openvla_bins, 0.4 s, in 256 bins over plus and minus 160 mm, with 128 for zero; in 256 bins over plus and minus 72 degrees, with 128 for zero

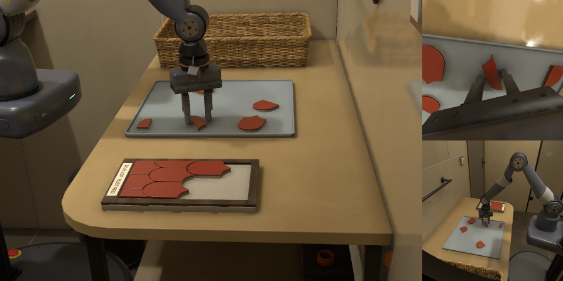R -31 -55 1386, 5 90 43, -95 17 -25, 39. Base. Camera 1355, -5 -91 -42

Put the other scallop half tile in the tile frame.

128 128 128 128 128 128 37 128 128 128
